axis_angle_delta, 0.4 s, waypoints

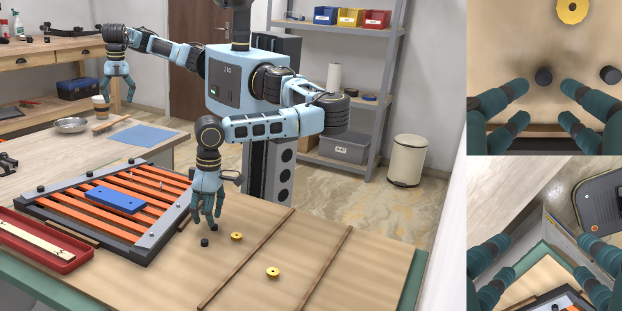R 400 -240 198, 0 0 -100, -94 34 0, 60, tips 19 -38 131, 19 38 131, -19 37 131, -19 -38 131. L 423 398 48, 0 0 -100, 80 61 0, 28, tips 18 22 131, 19 -22 131, -19 -22 131, -19 22 131. Base. Camera 914 1172 587, -54 -75 -38, -82 57 4

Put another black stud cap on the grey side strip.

right thumb: 0.0 0.0 0.0; index: 0.0 0.0 0.1; middle: 0.0 0.0 0.0; ring: 0.0 0.0 0.0
left position: 0.0 -0.2 -2.0; rotation: 0.68 0.13 0.72 0.6; gripper: 2.8; thumb: 0.0 0.0 0.0; index: 0.0 0.0 0.0; middle: 0.0 0.0 0.0; ring: 0.0 0.0 0.0
base: 0.0 0.0 0.0
